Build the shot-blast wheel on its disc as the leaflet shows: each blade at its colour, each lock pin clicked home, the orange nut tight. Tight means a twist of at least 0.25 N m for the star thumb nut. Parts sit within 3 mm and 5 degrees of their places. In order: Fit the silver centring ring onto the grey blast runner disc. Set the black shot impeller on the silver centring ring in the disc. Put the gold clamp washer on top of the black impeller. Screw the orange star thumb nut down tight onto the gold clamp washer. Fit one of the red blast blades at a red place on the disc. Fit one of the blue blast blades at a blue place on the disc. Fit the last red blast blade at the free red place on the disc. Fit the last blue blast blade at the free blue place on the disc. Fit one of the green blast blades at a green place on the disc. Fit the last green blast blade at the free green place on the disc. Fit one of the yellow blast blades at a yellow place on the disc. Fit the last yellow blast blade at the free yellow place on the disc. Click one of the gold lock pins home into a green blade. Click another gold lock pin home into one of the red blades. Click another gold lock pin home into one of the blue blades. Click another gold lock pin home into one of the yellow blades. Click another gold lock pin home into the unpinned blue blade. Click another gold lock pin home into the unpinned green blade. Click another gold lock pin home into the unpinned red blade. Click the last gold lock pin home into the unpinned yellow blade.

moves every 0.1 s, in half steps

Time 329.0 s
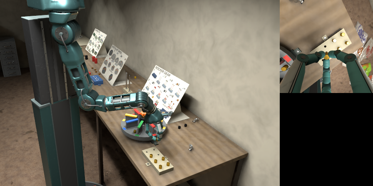C525 R528683516523595477446493416011t500488652i512507652m488507652e440634522

R484482525470440499500
R484486525471440498500t500512494
R483488523471440498500
R483490523471440498500
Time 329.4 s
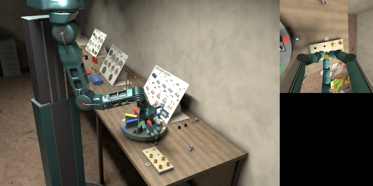C525 R525680521536588471483475405010t500487652i512507652m488507652e436635524

R481492524471440498500
R481492524471440498500
R483494523471440498500
R483496523471438498500
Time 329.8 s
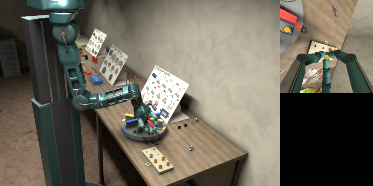C525 R521678527554580474530452417010t500487652i512507652m488507652e431636525

R481496524472438500500
R481494524474440499500
R481494524473440497500
R481496524471438498500
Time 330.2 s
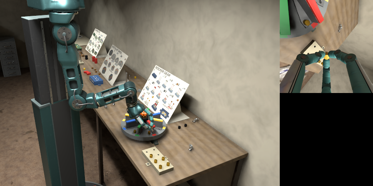C525 R517677532565574486561437451010t500487652i512507652m488507652e426637525

R481494524472438500500
R481494524472440500500
R481494524474440499500
R481494524474438499500
